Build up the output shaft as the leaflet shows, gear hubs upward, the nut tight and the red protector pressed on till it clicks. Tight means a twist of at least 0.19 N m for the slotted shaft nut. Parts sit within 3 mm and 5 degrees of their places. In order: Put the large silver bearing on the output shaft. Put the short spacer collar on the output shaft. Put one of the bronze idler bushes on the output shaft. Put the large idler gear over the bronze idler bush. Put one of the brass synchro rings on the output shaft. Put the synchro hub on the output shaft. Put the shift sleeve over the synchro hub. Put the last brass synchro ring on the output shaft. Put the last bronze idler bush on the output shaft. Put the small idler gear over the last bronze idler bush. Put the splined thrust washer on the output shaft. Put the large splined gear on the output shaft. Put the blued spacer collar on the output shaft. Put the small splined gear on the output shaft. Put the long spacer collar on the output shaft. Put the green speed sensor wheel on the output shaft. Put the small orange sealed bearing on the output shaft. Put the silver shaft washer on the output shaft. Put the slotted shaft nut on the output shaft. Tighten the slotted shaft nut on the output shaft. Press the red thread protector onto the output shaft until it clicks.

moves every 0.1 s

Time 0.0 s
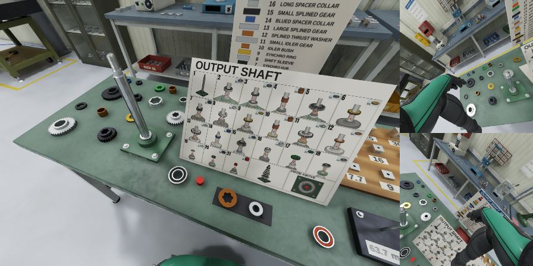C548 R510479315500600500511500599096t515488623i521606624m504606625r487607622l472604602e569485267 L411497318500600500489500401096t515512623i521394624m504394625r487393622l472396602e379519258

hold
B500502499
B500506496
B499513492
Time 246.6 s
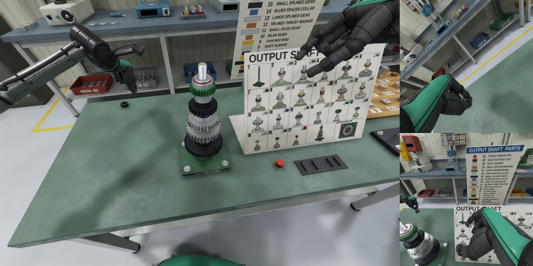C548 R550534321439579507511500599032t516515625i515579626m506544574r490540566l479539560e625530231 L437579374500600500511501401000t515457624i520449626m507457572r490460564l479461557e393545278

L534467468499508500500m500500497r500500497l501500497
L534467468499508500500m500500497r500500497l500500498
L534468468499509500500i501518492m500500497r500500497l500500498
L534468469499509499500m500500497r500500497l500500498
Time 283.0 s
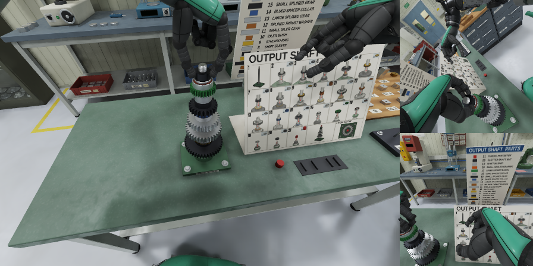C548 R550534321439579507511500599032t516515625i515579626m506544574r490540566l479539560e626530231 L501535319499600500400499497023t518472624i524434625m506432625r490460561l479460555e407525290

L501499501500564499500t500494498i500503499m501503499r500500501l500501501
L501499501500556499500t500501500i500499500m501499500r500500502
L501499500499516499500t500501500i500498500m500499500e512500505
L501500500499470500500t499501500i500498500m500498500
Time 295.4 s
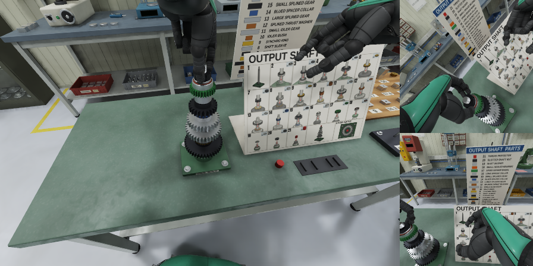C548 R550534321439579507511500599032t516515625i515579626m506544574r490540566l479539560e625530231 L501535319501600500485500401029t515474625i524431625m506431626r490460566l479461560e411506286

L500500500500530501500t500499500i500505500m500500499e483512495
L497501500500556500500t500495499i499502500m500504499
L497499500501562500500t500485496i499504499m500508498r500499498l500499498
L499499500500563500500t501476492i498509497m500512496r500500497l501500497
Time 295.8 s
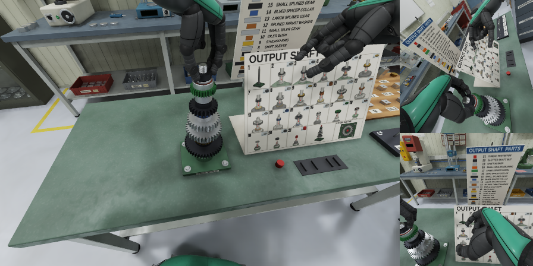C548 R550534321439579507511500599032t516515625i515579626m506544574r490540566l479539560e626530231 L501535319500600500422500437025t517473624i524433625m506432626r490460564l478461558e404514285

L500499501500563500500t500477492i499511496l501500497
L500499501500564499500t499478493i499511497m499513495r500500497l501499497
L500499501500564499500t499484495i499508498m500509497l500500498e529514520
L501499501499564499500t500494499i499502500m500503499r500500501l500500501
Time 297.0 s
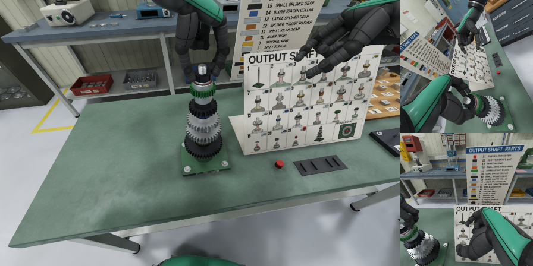C548 R550534321439579507511500599032t516515625i515579626m506544574r490540566l479539560e625530231 L501536319500600499420499440035t516478625i524428625m506427626r490460564l478461558e403517285

L501500499500438500500t499496500i500502500m500503500r500500503l500500502e512470498
L501499500501438500500t499494500i500505500m500506500
L501499500501441501500
L501499500501461501500t499499500i500505500m500505500
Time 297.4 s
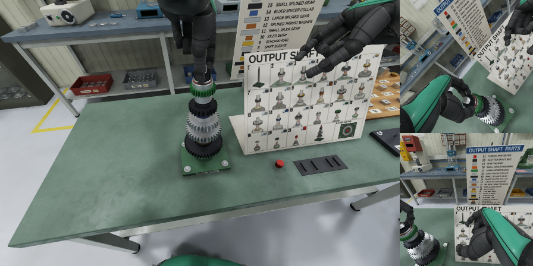C548 R550534321439579507511500599032t516515625i515579626m506544574r490540566l479539560e625530231 L501535319501600500490500401028t515474625i524432625m506430626r490460566l478461559e411505286

Lt500494498i500502499m500504498
L499500499500497501500t502484496i499505499m500508497r500500497l501500498
Lt503476492i499508498m499512495
L499499500t503476492r500500497l501500497
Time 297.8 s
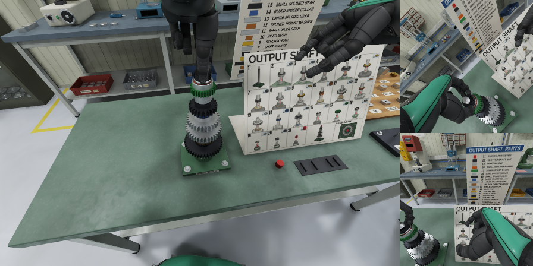C548 R550534321439579507511500599032t516515625i515579626m506544574r490540566l479539560e625530231 L501536319501600500496500400024t516472624i524433625m506431626r490460564l479461557e415503287

L499499500500513501500t502478493i498509497r500500497e489503496
L499499500500536501500t501479493r500500497l501500498
L499499500500555500500t500480494i499507498r500500497l500500498
L498499501500562499500e472530494
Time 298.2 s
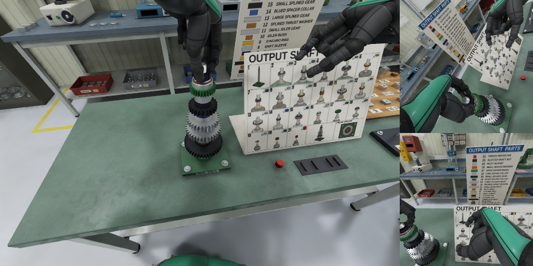C548 R550534321439579507511500599032t516515625i515579626m506544574r490540566l479539560e625530231 L501536319499600500446499416023t519471624i524434625m505432625r490460560l479460555e407509285

L499499501500563499500t498481494i499508498r500499497l500500498
L500499501500563499500
L500499501500563499500t492483495m501509497r500499498l500499498
L499499502500563499500t489484495i499507498r500499498
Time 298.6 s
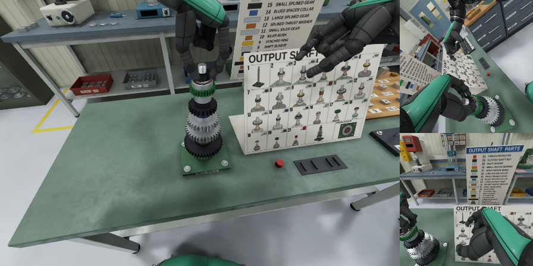C548 R550534321439579507511499599032t516515625i515579626m506544574r490540566l479539560e625530231 L501536318499600500401499486017t524468624i523437624m506433625r490459558l478460552e405519288

L498499504500555498500t494493498i500501500m500505499r500500499e527513518
L499499505500540498500t499503500i500496501m499500500r500501501l500501501
L499499506500527499500t497506501i500495501m499499500
L499499505500522500500i500495501m499498500r500500501
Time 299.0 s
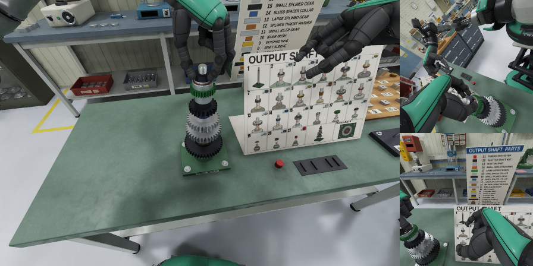C548 R550534321439579507511500599032t516515625i515579626m506544574r490540566l479539560e625530231 L501536319500600500407500538024t526471624i523432625m505431626r490460558l478460553e414524293

L500500502499522500500t496504501i500497500m500498500
L501500500500522500500t498503500i500498500m500498500
L501500500500504500500t497504500i500497500m500497500
L501500500500473500500i500498500m500498500e477496490
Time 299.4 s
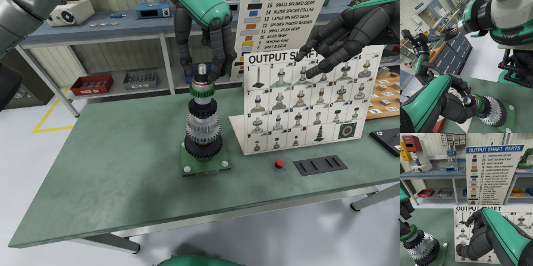C548 R550534321439579507511500599032t516515625i515579626m506544574r490540566l479539560e625530231 L501536319500600500413500550032t524476624i523429625m504428626r490460558l478461553e419525295

L499500499500448501500i500500499m500500499
L498499499500439500500i500501500
L500499499500437500500t498501500r500500502l501500502e468484478
L501499499500437499500t496502500i500499501m501499501l500500503
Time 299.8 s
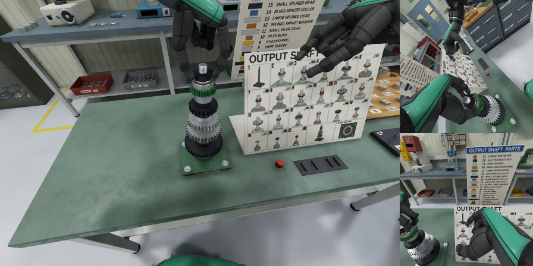C548 R550534321439579507511500599032t516515625i515579626m506544574r490540566l479539560e626530231 L501536319499600499405499469033t522477624i523429625m505429625r490460560l479461554e405520287

L502499499501437500500t495502500l500500503
L501499499501438500500t496501500r500500502l500500503e506470494
L501499500501438500500t496495500i501505500m501505500r500500506l501500504
L501499500500437500500t497495500
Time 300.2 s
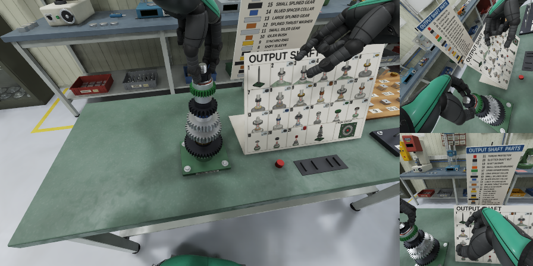C548 R550534321439579507511500599032t516515625i515579626m506544574r490540566l479539560e625530231 L501535319501600499462500407030t516476624i524431626m506430626r491460564l479461559e406509285

L501499500501463500500i500506500m501506500e523479504
L500500500501509501500t500499500i499502500m500502500
L499500499500546501500t502489498i499505499m500505498r500500499l500500499
L498500499500561500500t503479494i499509497m500509496r500500497l500500497e473530495
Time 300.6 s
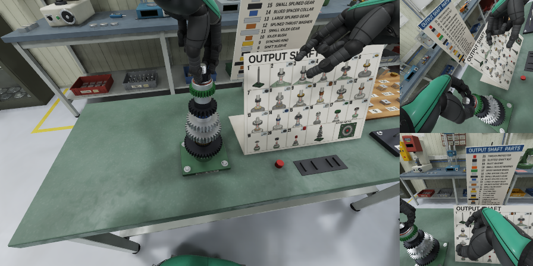C548 R550534321439579507511500599032t516515625i515579626m506544574r490540566l479539560e625530231 L501536319500600499446499416025t516473624i524433626m506431626r491460566l479461559e407508285

L498499500500563499500t502477492i499512496m500512494
L499499501500563499500t499481494i499510497m499511496r500500497l501500497
L499499501500563499500t494482494i498512497m499512496r500500497
L499499501500563499500t490481494l501499498
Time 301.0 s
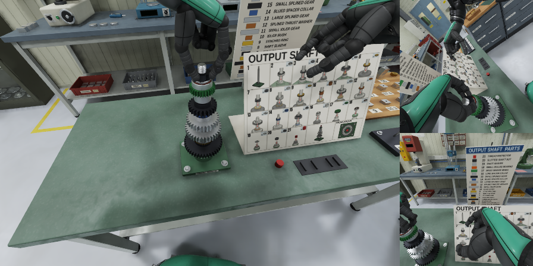C548 R550534321439579507511499599032t516515625i515579626m506544574r490540566l479539560e625530231 L501536318499600500401499487017t525468623i523438624m505434625r491460562l479461556e404519287

L498499503500554499500t494492498i499503499m501506498r500500499l500500499e527512518
L499499505500539499500t499503501i501496501m500499500r500500502l500500501
L499499505500527499500t497506501i501495501m500498500r500500502
L499499504500522500500i501495500m500497500
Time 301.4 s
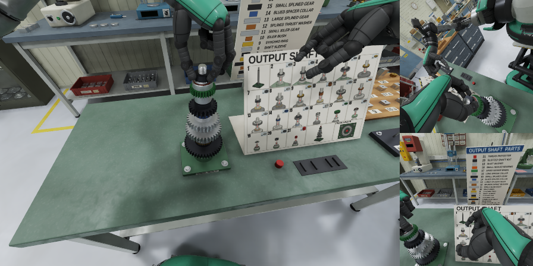C548 R550534321439579507511500599032t516515625i515579626m506544574r490540566l479539560e625530231 L501536319500600500407500538023t527471624i524433626m505432625r491460563l479460556e413523293

L499500502499522500500t495505500i500496500m500497500
L500500501499522500500t498503500i500497500m500498500
L501500500500504500500t498503500i500497500m500498500e503497501
L501499499500472501500i500498500m500499500
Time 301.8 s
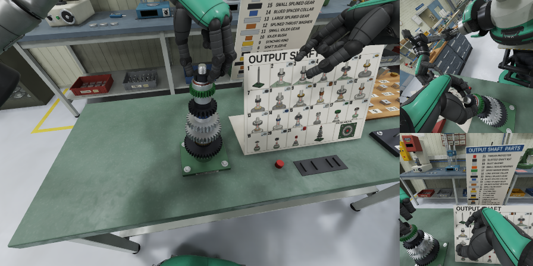C548 R550534321439579507511500599032t516515625i515579626m506544574r490540566l479539560e625530231 L501536319500600500413500550032t524476624i524429625m505429625r491460563l479460556e419524295

L499499499500448501500
L498499498500439500500m500501500e460489477
L500499498500437500500t498500500m501500500r500500501l500500501
L501499499500437500500t495501500i500499500r500500502l500500502
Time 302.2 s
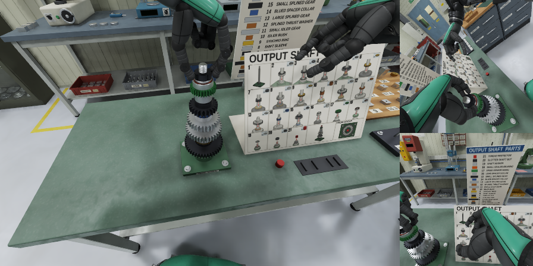C548 R550534321439579507511500599032t516515625i515579626m506544574r490540566l479539560e626530231 L501535319499600499405499469032t523476624i524429625m506429625r491460563l479460557e405519287

L502499499500437500500t494502500e492474487
L501500499501437500500t495502500m500499500r499500502
L501499499501437500500t496497501i500505500m500504500l500501502
L501499500501437500500e531465504
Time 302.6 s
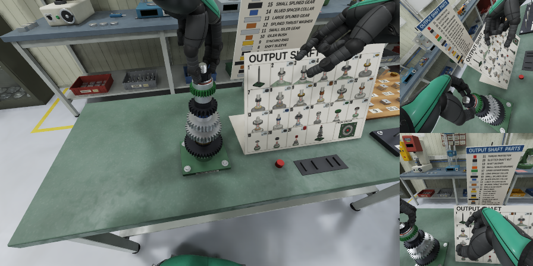C548 R550534321439579507511500599032t516515625i515579626m506544574r490540566l479539560e625530231 L501535319500600499462499407031t516476624i524430625m506430625r490460566l479461559e406508284

L501499500501463500500i500505500m500499500
L500499500501509500500t499499500i499501500m500501500
L499500500500546500500t501489497i499504499m500505498r500499499l500499499
L497500500500561500500t502481495i499508498m500510497r500500497l501500497
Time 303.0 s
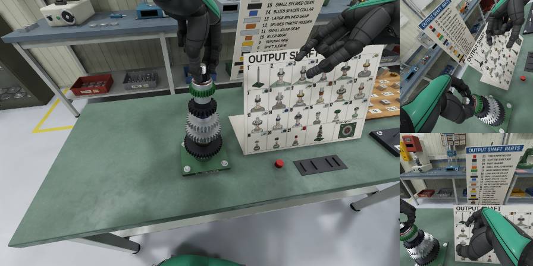C548 R550534321439579507511500599032t516515625i515579626m506544574r490540566l479539560e625530231 L501536319500600499446499416026t516473624i524433625m506431625r490460565l479461559e407508284

L498499500500563500500t502475491i498512496m500513495l501500497e483529500
L500499501501563499500t500478493r500500497l501500497
L500499501501563499500t495479493i498514496m500513496r500500497l501500497
L499499501500563499500t491479492r500500497
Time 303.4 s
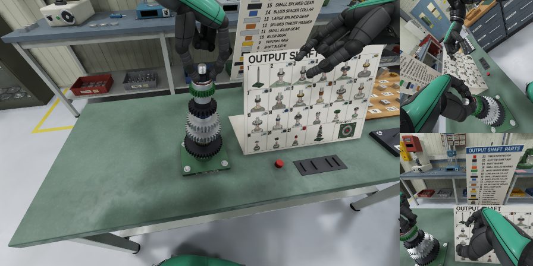C548 R550534321439579507511499599032t516515625i515579626m506544574r490540566l479539560e625530231 L501536318499600500401499487017t524468623i523438624m507433624r490460561l479461555e404519287

L498499503500555499500t494491497i500504499m500506498r500500499l500500499e527514519
L499499505499539499500t499503501i500495501m500499500r500500502l500500501
L499499505499527499500t497505501i500494501m500498500r500500502
L499498505500522499500t495507502i500494501m500497500l500500502
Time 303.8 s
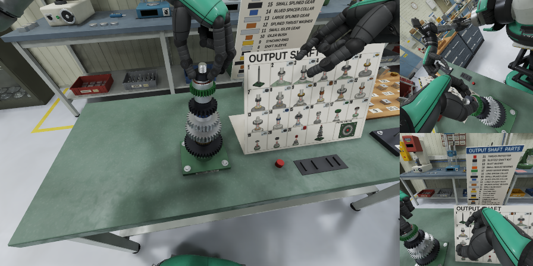C548 R550534321439579507511499599032t516515625i515579626m506544574r490540566l479539560e625530231 L501535319500600500407500538023t527470624i523433625m507431625r490461562l479461556e413523293

L500500503500522500500t495505500i500496500l500500501
L501500501500521501500t498503500i500497500m499498500e519498507
L501500500500504501500t498502500
L500499499500473501500
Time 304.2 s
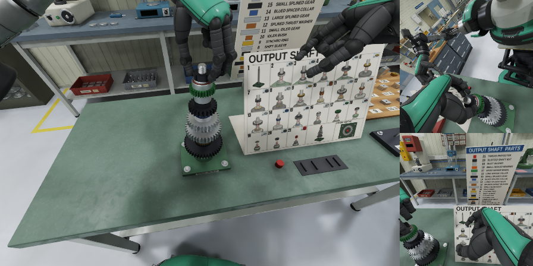C548 R550534321439579507511500599032t516515625i515579626m506544574r490540566l479539560e625530231 L501536319499600500413500550031t524476624i523429625m506429625r490460563l479461557e418523295

L499499499500448500500i499500500m500501500e460492480
L499499498500439500500i500501500
L500499498500437500500t498501500i500501500r500500501
L501500499500437500500t495502500i501499500m500499500r500500502l500500502
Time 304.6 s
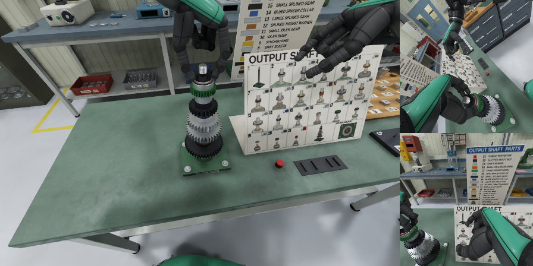C548 R550534321439579507511500599032t516515625i515579626m506544574r490540566l479539560e626530231 L501536319499600499405499469031t522476624i523430625m506430625r490461563l479461557e405519287

L501499499501437499500e492474486
L501499499501438499500t496502500
L501499500501438500500t496497500i500504500m501504500r500499502l500500502
L501499500500437500500e534465505
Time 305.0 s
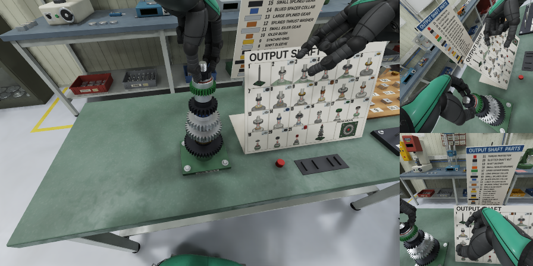C549 R550533321439579507511500599032t516515625i515579626m506544574r490540566l479539560e625529231 L501535319501600499462499408030t516476624i524431625m506430625r490460565l478461559e406507283

L501499500501450501500m500501500
L500498499501473501500t499500500i500499500
Lt501491498i500503499m500504499r500500499l501500498
L499500500t501482495i499508498m500509497r500500497
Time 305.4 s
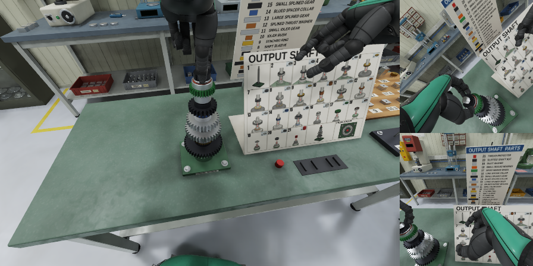C548 R550534321439579507511500599032t516515625i515579626m506544574r490540566l479539560e625530231 L501535319501600500496500400027t516473624i524432625m506431625r490460565l479461559e414500285

Lt501484496l501500497
L500499500500504500500m499508498r500500497
L500499500500523500500t500485496r500500497l501500497
L499500500500544500500r500500497e470522494
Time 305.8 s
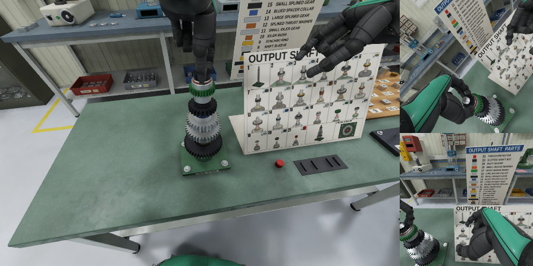C548 R550534321439579507511500599032t516515625i515579626m506544574r490540566l479539560e625530231 L501535319500600500476500403025t518473624i523433625m505432625r490460561l479461556e412502285

L499500500500556500500t499483495i499508498m500508497r500500497l500500498
L499500500500559499500t496481494i499510498m501509497r500500497l500500498
L501500499500560499500t496483495i499510498m501507497l500500498
L499500501500559499500t495483495m501510497r500499498l500499498e498525507
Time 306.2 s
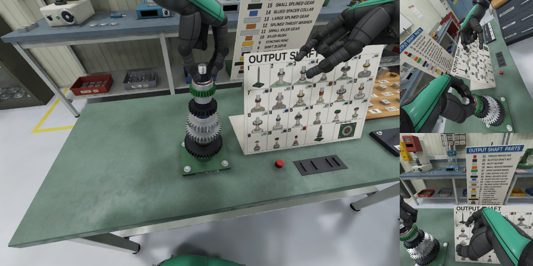C548 R550534321439579507511500599032t516515625i515579626m506544574r490540566l479539560e625530231 L501536319499600500413499451022t521471623i523435625m505432625r491460558l479461553e403514285

L499499502500559499500t493481494i499509498m500511496
L498499503500557499500t495485495i499505498m500509496
L498500505500545499500t496497499i500499500m500502499r500501500
L499500506500531499500t497505501i500496501m500498501r500501501l500501501e518505511
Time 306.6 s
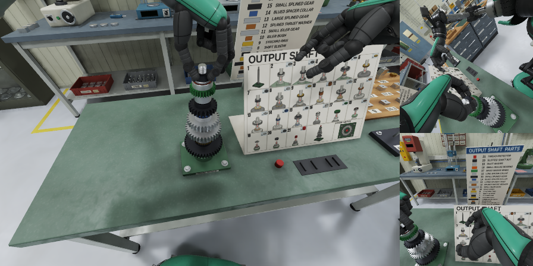C548 R550534321439579507511499599032t516515625i515579626m506544574r490540566l479539560e625530231 L501536318500600500402500518015t528465622i523437624m506433624r491460558l479460552e409522290

L499499505500522500500t494507501i500496501m500497501
L499499504500520500500t493508501i500496500m500497500
L500500501499520500500t495504500i500497500m500497500
L500500500499514501500t497502500i500498500m500497500
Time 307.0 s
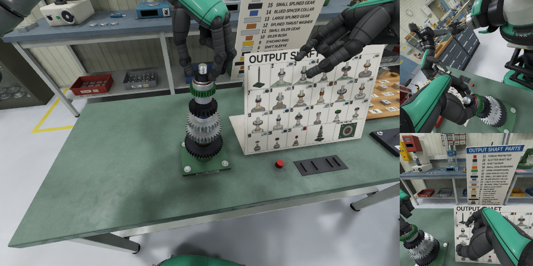C548 R550534321439579507511500599032t516515625i515579626m506544574r490540566l479539560e625530231 L501536319501600500411501545030t523475623i523431625m506429625r491460558l478461553e415522293

L500500499500487501500m500499500
L500500499500458501500t498500500e469491483
L499499499500442501500
L500499498500438500500
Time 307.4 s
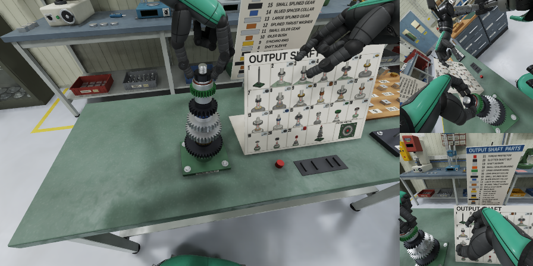C548 R550534321439579507511500599032t516515625i515579626m506544574r490540566l479539560e626530231 L501536319499600500400499490031t520476624i523430625m506429625r491460558l479461553e407520289

L501500499500437500500t498501500i500499500r500500502l500500502
L501500499500437500500m500499500e492473486
L501499500500438500500
L501499499501437500500t496500501i500502500m501502500r499500506l501500505
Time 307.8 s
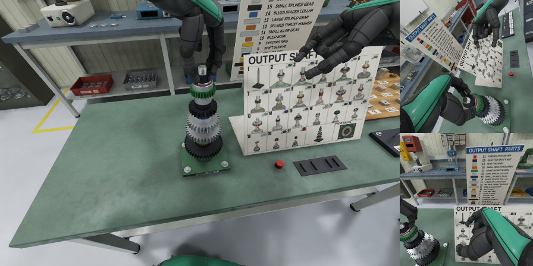C548 R550534322439579507511500599032t516515625i515579626m506544574r490540566l479539560e625530231 L501536319500600499443499418033t519477624i523429625m506428625r491460561l478461555e404510284

L501500499501437500500t496497501i500504500m501504500e533464503
L501499500501445501500i500501500m500504500
L500499501501485501500t499496500i500498500m500499500l500500501
L499499500500530501500t500495499i500502500m500502500
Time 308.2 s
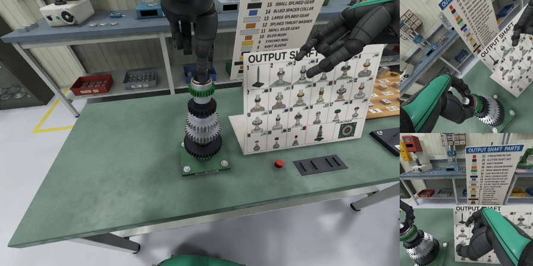C548 R550534321439579507511500599032t516515625i515579626m506544574r490540566l479539560e625530231 L501536319500600500485500401030t515475625i523430625m506430625r490460566l479461560e413500284

L497500500500556500500t501486496i500508498m500507497r500499498l500500498e467530495
L497500500501562500500t501477493i499512497m499512496r500500497
L499500501501563499500t501477492i499512497m499513495r500500497l501500497
L500499501500563499500t499478492i498512497m500513496r500500497
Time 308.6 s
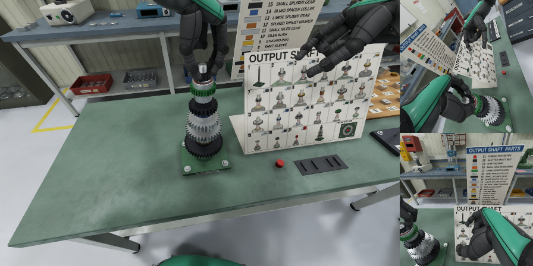C548 R550534321439579507511500599032t516515625i515579626m506544574r490540566l479539560e625530231 L501535319499600500416499446022t521470624i524434625m505433624r490460563l479461557e403512284

L499499502500563499500t496479493r500500497l501499497e508524513
L499499502500564499500t495485495i499508498m501508497r500500498l500500498
L498499504500563499500t496496499i500499500m499503499r500500501l500500501
L499499505499555499500t496504501i501496501m499499500e537509521
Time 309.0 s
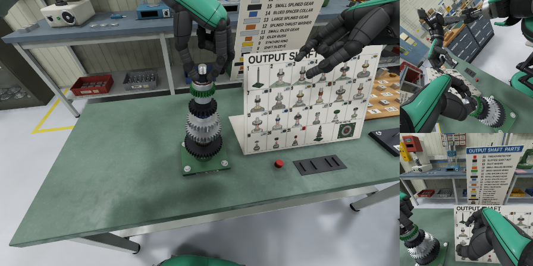C548 R550534321439579507511499599032t516515625i515579626m506544574r490540566l479539560e625530232 L501536318499600500404499528014t529464622i523437624m505433624r490460562l479461556e410521291

L499499505500515499500t494507501i501495500m499498500e511500506
L500500504500471500500t493508502i500495501m500497500e481493489
L499500501500444501500t495503500i500496500m500497500e466489479
L500499498500439500500t497502500m500498500
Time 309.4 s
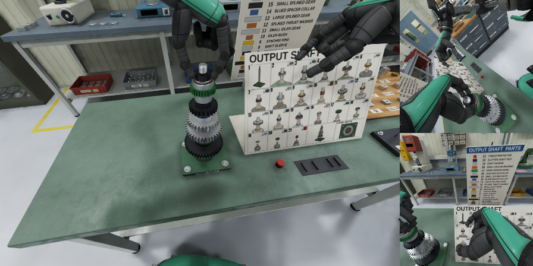C548 R550534321439579507511500599032t516515625i515579626m506544574r490540566l479539560e626530231 L501535319499600500401499489029t522474624i524430625m505430624r490460562l479461557e407519288

L501499498500438500500e480478480
L502500499500438500500
L501499500500438500500t500499500
L501500499500438500500t493500501i500501501m502501501r500500504l500500503e521466499
